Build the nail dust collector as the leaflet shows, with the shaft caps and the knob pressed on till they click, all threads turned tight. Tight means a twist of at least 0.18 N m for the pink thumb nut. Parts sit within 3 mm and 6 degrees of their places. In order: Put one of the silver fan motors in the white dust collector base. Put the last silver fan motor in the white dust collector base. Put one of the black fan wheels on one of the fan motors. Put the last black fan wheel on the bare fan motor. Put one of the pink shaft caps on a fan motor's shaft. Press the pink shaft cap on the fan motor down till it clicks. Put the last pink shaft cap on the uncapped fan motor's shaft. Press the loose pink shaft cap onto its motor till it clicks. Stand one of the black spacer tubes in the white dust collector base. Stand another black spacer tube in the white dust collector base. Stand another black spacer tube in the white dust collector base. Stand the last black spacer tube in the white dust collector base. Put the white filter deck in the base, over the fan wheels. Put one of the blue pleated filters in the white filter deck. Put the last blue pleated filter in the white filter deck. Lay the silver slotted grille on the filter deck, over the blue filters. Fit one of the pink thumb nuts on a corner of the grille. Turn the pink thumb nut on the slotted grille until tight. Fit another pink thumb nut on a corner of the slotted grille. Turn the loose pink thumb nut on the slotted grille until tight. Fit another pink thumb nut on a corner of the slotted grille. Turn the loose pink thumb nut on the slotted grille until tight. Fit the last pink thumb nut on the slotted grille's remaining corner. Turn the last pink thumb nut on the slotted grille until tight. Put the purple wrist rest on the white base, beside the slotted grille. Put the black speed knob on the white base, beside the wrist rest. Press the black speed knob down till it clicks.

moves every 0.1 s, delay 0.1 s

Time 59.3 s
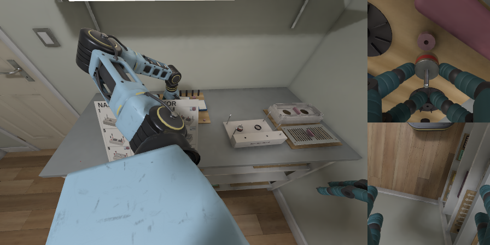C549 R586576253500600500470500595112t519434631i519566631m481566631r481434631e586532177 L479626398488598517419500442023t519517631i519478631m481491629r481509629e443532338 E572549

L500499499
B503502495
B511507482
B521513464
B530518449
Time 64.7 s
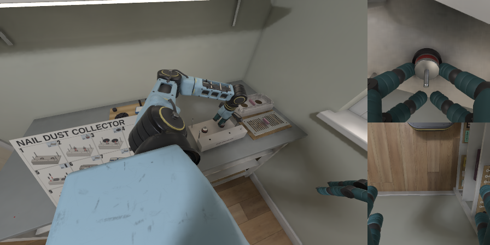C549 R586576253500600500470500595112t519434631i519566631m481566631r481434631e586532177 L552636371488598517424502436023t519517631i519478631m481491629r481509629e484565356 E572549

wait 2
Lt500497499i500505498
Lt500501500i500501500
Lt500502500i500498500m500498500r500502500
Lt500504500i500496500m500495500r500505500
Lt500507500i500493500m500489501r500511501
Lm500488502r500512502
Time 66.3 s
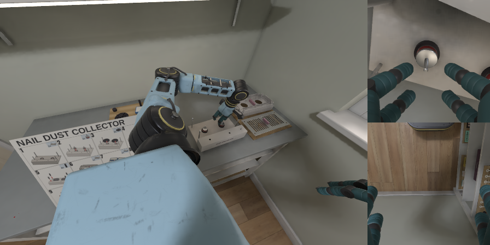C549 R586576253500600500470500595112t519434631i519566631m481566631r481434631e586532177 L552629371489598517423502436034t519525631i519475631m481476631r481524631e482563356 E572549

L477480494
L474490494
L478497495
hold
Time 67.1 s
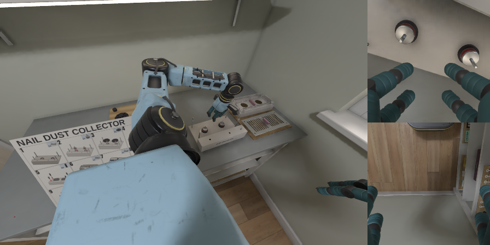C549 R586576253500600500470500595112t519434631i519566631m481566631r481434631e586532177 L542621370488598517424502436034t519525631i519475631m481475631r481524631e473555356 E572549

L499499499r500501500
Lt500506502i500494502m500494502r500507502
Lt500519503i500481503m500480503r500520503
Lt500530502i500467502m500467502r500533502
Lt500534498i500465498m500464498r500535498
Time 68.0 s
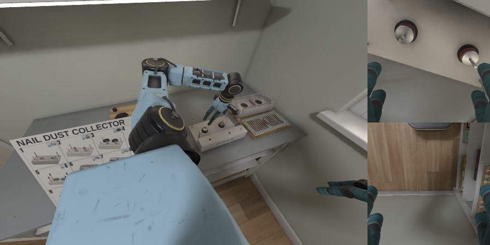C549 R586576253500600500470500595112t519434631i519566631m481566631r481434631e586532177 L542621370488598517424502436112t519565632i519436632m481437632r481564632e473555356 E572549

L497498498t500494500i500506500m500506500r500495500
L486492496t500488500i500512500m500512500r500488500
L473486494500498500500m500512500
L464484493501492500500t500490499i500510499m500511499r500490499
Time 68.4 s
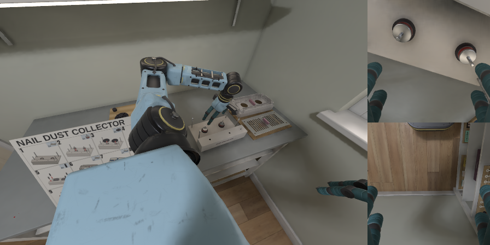C549 R586576253500600500470500595112t519434631i519566631m481566631r481434631e586532177 L540620369488598517424502436101t519558632i519441632m481442631r481559632e472554356 E572549

L461485493501484501500t500490499i500510499m500511499r500490499e471478491
L461489494501479501500t500489498i500510499m500512495r500490499e474482490
L461492495500476502500t500488491i500511494m500513489r500489493
L461495497500475502500t500485485i500512487m500518482r500487487
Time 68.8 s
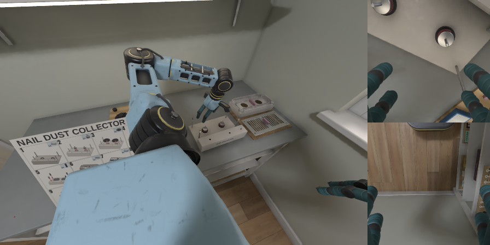C549 R586576253500600500470500595112t519434631i519566631m481566631r481434631e586532177 L528616367485598516435503424077t519545630i519453631m481456629r481547631e462546353 E572549

L460496499500475502500t500485483i500517482m500515484r500483482
L460498502500475502500t500488487i500514485m500511488r500486485
L460501503500475502500t500491491i500511488m500508492r500489488
L461503506500476502500t500497497i500508493m500503497r500492493
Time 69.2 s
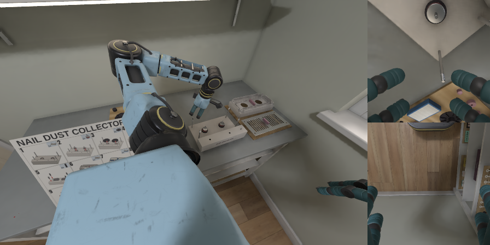C549 R586576253500600500470500595112t519434631i519566631m481566631r481434631e586532177 L513615368479597510463502407040t519527611i519471613m481473611r481528613e453539348 E572549

L461505508500476502500t500497498i500503497m500503498r500497497
L462506509500476502500t500498499i500503498r500497498
L462507510500475502500i500502500m500502499
L463508510500475502500i500502499m500501499
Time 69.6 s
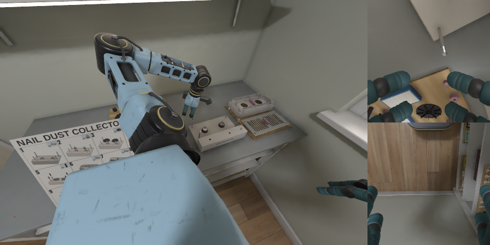C549 R586576253500600500470500595112t519434631i519566631m481566631r481434631e586532177 L501617371475597504490501401032t519524609i519475610m481476610r481524609e448535343 E572549

L462508510500476502500t500498499i500503498m500504498r500496498e489496491
L463508509500476502500t500499500i500500499m500500499r500499500
L462508509500476502500t500501500m500499500r500501500
L462509508500476502500t500501501m500499501r500502501
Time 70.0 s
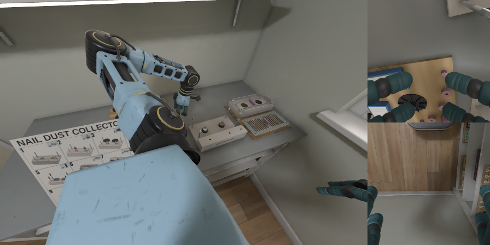C549 R586576253500600500470500595112t519434631i519566631m481566631r481434631e586532177 L490620374474596497514501401029t519523609i519477609m481478608r481522608e445534341 E572549

L462509508500476502500t500501500
L462509506500476501500
L462509505500476501500
L461509504499476501500
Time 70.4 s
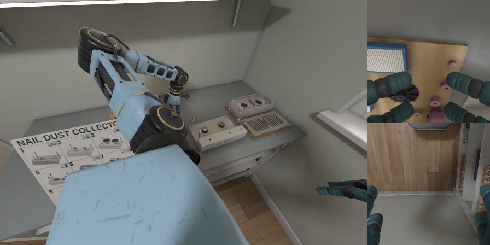C549 R586576253500600500470500595112t519434631i519566631m481566631r481434631e586532177 L478624377474596489541501409031t519524609i519476609m481477609r481524609e443532339 E572549

L461510504499476501500
L459510503499477502500
L456511502499480501500
L448514501500487501500
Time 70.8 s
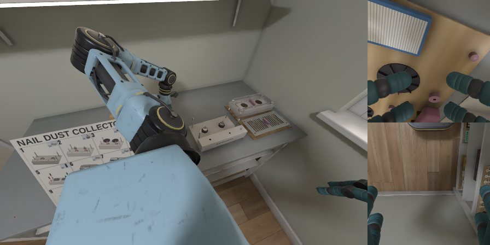C549 R586576253500600500470500595112t519434631i519566631m481566631r481434631e586532177 L463628378477595480566500425031t519524609i519476609m481477609r481524609e441532336 E572549

L443517499e489504491
L448518498
L459517498
L475512498
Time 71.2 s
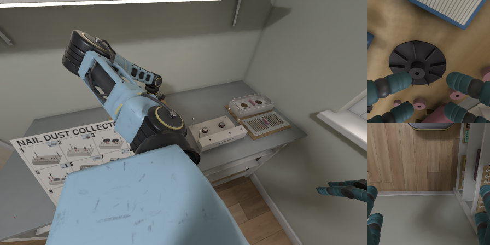C549 R586576253500600500470500595112t519434631i519566631m481566631r481434631e587532177 L448633378479595478571500429031t519524609i519476609m481477609r481524609e438533334 E572549

hold
hold
hold
hold
L496506495500497500500
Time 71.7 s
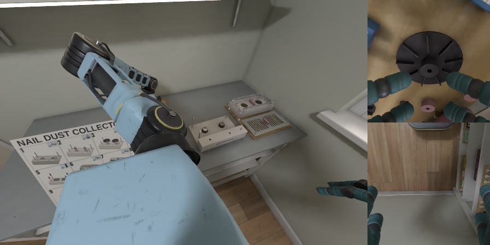C549 R586576253500600500470500595112t519434631i519566631m481566631r481434631e586532177 L443636378478595479570500429031t519524609i519476609m481477609r481524609e437534334 E572549

L493512491500494500500
L493517491500494500500
L496516493
L498511496
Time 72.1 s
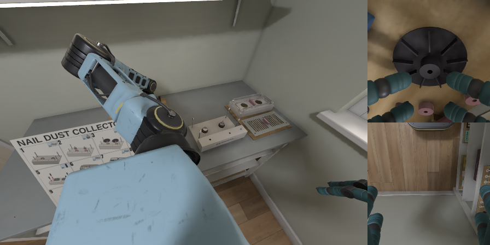C549 R586576253500600500470500595112t519434631i519566631m481566631r481434631e587532177 L442639376479595478574500432031t519524609i519476609m481477609r481524609e437535334 E572549

hold
hold
Lt500494500i500506500m500506500r500494500
Lt500496500i500503500m500502500r500497500
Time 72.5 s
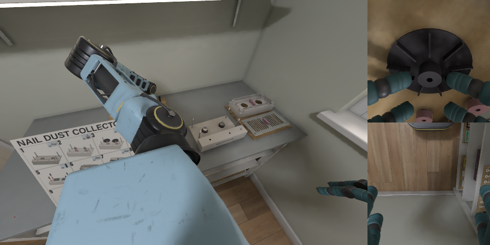C549 R586576253500600500470500595112t519434631i519566631m481566631r481434631e586532177 L441642376479595477574500433031t519524609i519476609m481477609r481524609e438536335 E572549

Lt500498499i500504499m500504498r500496498
Lt500495500i500505500m500505500r500495500
hold
Li500504501m500504501r500496501
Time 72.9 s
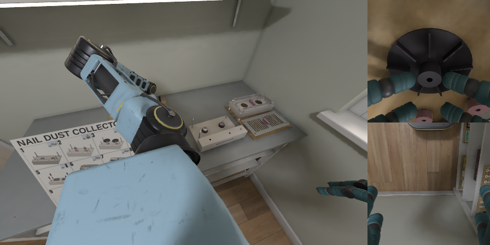C549 R586576253500600500470500595112t519434631i519566631m481566631r481434631e587532177 L441642376479595477574500433023t519520609i519481608m481481608r481520608e438536335 E572549

Lt500501500i500500501m500505500r500495500
Lt500499499i500502499m500501499r500499499
Lt500497498i500504497m500503498r500497498
Lt500495497i500507495m500504496r500496496
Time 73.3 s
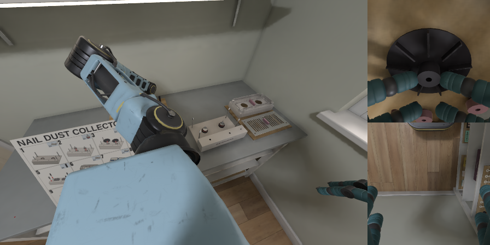C549 R586576253500600500470500595112t519434631i519566631m481566631r481434631e586532177 L441642376479595477574500433018t519517609i519483609m481486609r481515609e438536335 E572549

Li500506496
Lt500495498i500507497m500504498r500496498
hold
Lr500499500
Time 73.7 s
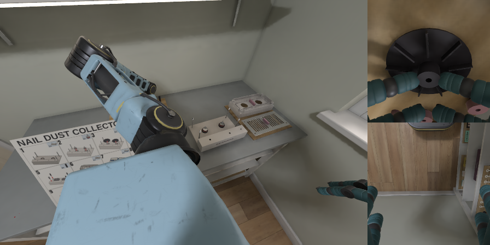C549 R586576253500600500470500595112t519434631i519566631m481566631r481434631e587532177 L441642376479595477574500433016t519516608i519484608m481489606r481511605e438536335 E572549

Li500507496
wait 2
L501488499
L504476499
L516469501
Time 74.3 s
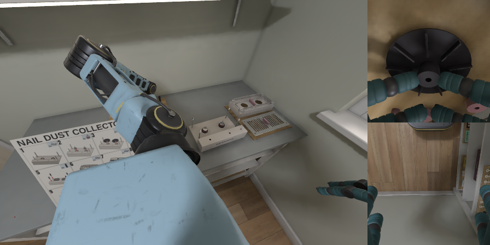C549 R586576253500600500470500595112t519434631i519566631m481566631r481434631e587532176 L442640376479595477574500433015t519515609i519484609m481491605r481510605e438535335 E572549

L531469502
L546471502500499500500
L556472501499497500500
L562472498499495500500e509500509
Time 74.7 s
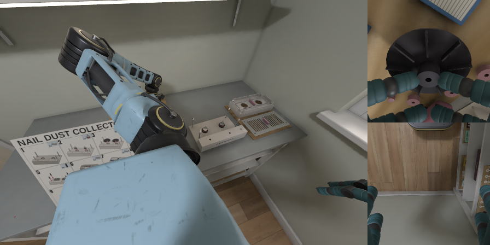C549 R586576253500600500470500595112t519434631i519566631m481566631r481434631e587532177 L452630377479595478575501434015t519515609i519484609m481491605r481510605e438531333 E572549

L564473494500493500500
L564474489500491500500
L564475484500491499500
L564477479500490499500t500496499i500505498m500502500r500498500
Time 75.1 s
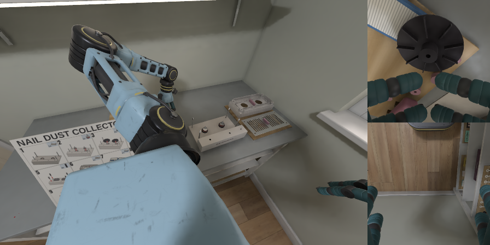C549 R586576253500600500470500595112t519434631i519566631m481566631r481434631e586532177 L473621375481595476580501440008t519512607i519488606m481491605r481510605e441530336 E572549

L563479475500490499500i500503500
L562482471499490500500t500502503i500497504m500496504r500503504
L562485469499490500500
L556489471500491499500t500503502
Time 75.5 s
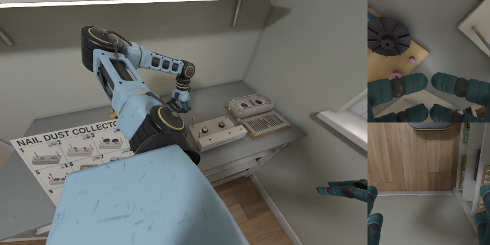C549 R586576253500600500470500595112t519434631i519566631m481566631r481434631e586532177 L494615367483595474586501449004t519511608i519490607m481491607r481510607e445531340 E572549

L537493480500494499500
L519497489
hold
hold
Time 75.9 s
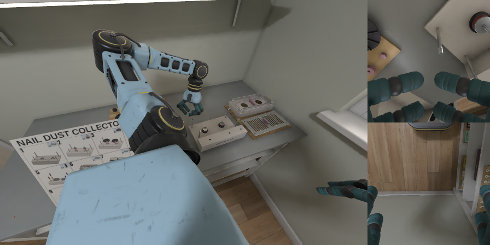C549 R586576253500600500470500595112t519434631i519566631m481566631r481434631e586532177 L506613361485595474589501455009t519513609i519487609m481487609r481512609e449534344 E572549

hold
L489504505500500500500t500506500i500494500m500494500r500506500
L477510512501500500500t500511500i500489500m500489500r500511500
L463515519503501500500
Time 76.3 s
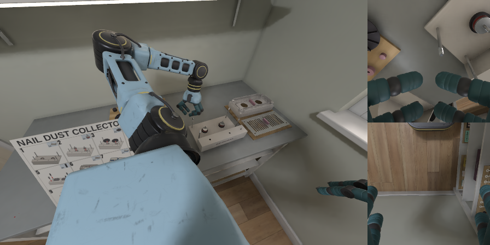C549 R586576253500600500470500595112t519434631i519566631m481566631r481434631e586532177 L505613362485595473589501455014t519515609i519485609m481485609r481515609e449534344 E572549

L454519523506502501500
L449523525511503502500
L449526524516503502500
L451530521519503502500
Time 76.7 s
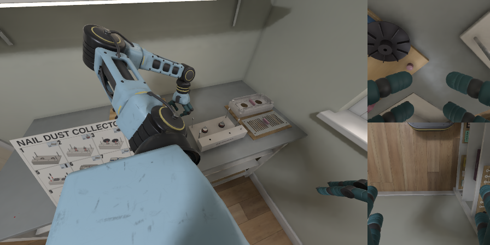C549 R586576253500600500470500595112t519434631i519566631m481566631r481434631e586532177 L490620370484597481588505453031t519524609i519477609m481477609r481523609e446531340 E572549

L455532517519504502500
L466531511517503502500
L477526506513502501500
L489517502
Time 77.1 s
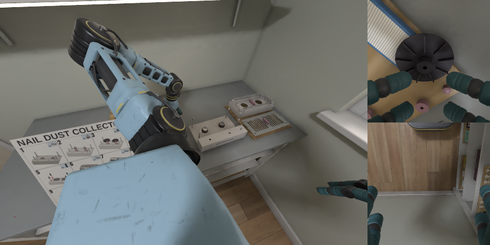C549 R586576253500600500470500595112t519434631i519566631m481566631r481434631e586532177 L477631376482598500586516452031t519524609i519476609m481476609r481523609e443527337 E572549

L495508500504501500500
hold
hold
L500500499501500500500
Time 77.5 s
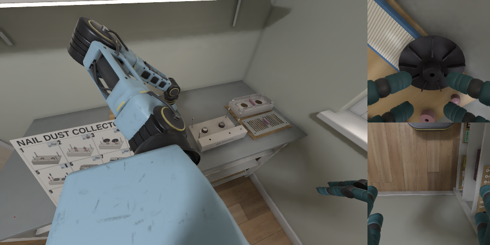C549 R586576253500600500470500595112t519434631i519566631m481566631r481434631e586532177 L475634377481598505586519452031t519524609i519476609m481476609r481523609e444527337 E572549

hold
hold
hold
L497506495
L494512492500501500500
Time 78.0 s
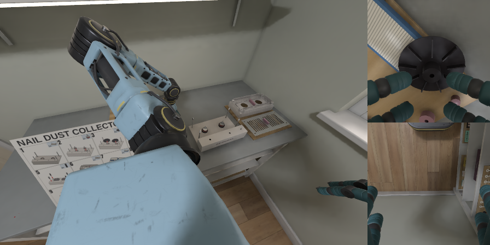C549 R586576253500600500470500595112t519434631i519566631m481566631r481434631e586532177 L475635377481598506586519453031t519524609i519476609m481476609r481523609e444527337 E572549

L494516492e501507504
L496516495
L498511497
hold
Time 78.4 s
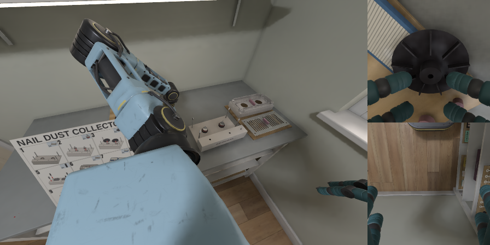C549 R586576253500600500470500595112t519434631i519566631m481566631r481434631e586532177 L473639375481598506586519452031t519524609i519476609m481476609r481523609e444529338 E572549

hold
Lt500494500i500506500m500506500r500494500
Lt500496500i500503500m500503500r500498500
Lt500497499i500504499m500504498r500496498
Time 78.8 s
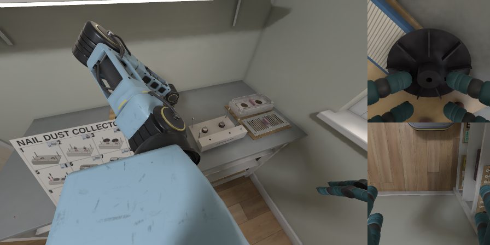C549 R586576253500600500470500595112t519434631i519566631m481566631r481434631e586532177 L473641375481598506585519452030t519523609i519477609m481477609r481523609e444529339 E572549

Lt500496498i500507497m500507497r500493497
Lt500498499i500504498m500505498r500495498
Lt500498499i500504499
Lt500498499i500502499m500503499r500497499
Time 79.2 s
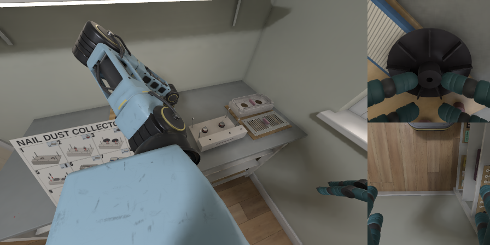C549 R586576253500600500470500595112t519434631i519566631m481566631r481434631e586532177 L473641375481598506585519452018t519518608i519483607m481484607r481516607e444529339 E572549

Lt500497499i500503499
Li500503499r500497499
Li500504499m500502500
Lt500497500r500498500
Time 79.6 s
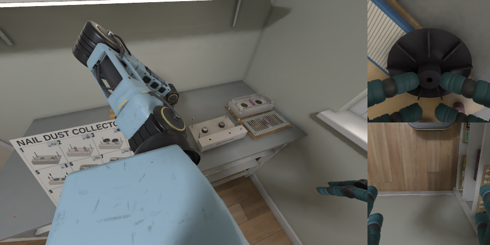C549 R586576253500600500470500595112t519434631i519566631m481566631r481434631e586532177 L473641375481598506585519452017t519517608i519484607m481486607r481514606e444529339 E572549

L500492499t500497499i500505498m500502500
L501479499r500498500
L510467501499500500500t500496498i500506497m500502499
L524460503497500499500m500502499
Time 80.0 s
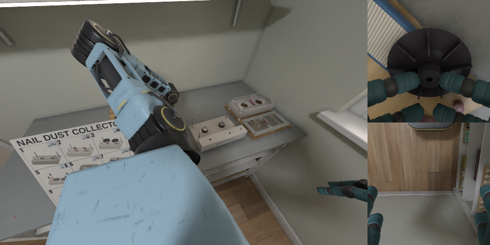C549 R586576253500600500470500595112t519434631i519566631m481566631r481434631e586532177 L474637375481598506585519452016t519517608i519484608m481488607r481512606e443527336 E572549

L539458503495500498500t500495498i500506497m500502499r500498499
L550458501493500497500
L557461496492500497500i500507497
L561465489492500497500t500496498
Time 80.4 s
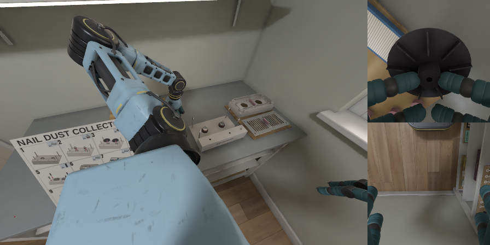C549 R586576253500600500470500595112t519434631i519566631m481566631r481434631e586532177 L484625376483599502586516451015t519516608i519484608m481490606r481510606e444527337 E572549

L563472480493500497500e517519521
L563478473493500497500
L562488466493500497500
L559498460492500497500
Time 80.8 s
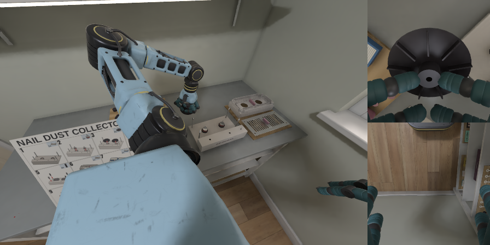C549 R586576253500600500470500595112t519434631i519566631m481566631r481434631e586532177 L504615371486599494586509450015t519516609i519484609m481490606r481510605e448532342 E572549

L551512459493500497500
L541525462494499497500
L528533470495499498500
L517533481
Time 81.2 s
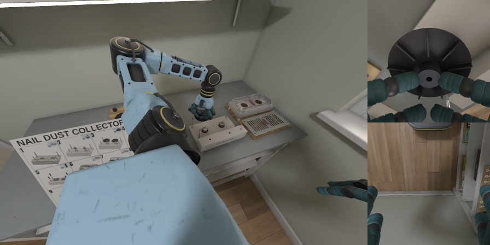C549 R586576253500600500470500595112t519434631i519566631m481566631r481434631e586532177 L522618358488598486586503450015t519516609i519484609m481490606r481510605e457540350 E572549

L507526490
L502515495500500499500
hold
hold
